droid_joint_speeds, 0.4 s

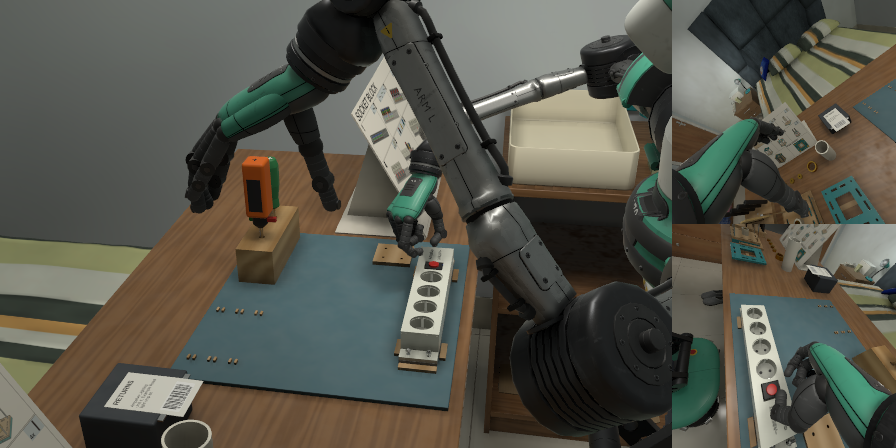R joints 65 80 -78 104 111 -56 -34, 402 -292 83, -28 7 -96, 61 78 -12, 11, tips 18 28 107, 17 65 108, 6 43 74, -10 40 66, -21 39 60. L joints 93 57 -43 98 72 -105 31, 496 299 462, 0 -1 -100, -100 0 0, 96, tips 15 12 123, 21 -106 124, 4 -106 125, -13 -107 122, -28 -104 102. Torso joints 299. Base. Camera 287 948 775, 20 -87 -45, -98 -20 -3

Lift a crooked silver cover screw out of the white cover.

[-0.13, 0.33, -0.03, 0.06, -0.15, 0.49, 0.92, 0.88, 0.000, 0.000, 0.000, 0.000, 0.000, 0.000, 0.000, 0.000, 0.000, 0.000, 0.000, 0.000, 0.000, 0.000, 0.000, 0.00, 0.00, 0.00, 0.00, 0.00, 0.00, 0.00, 0.00, 0.000, 0.000, 0.000, 0.000, 0.000, 0.000, 0.000, 0.000, 0.000, 0.000, 0.000, 0.000, 0.000, 0.000, 0.000, 0.000, 0.000, 0.000, 0.000]
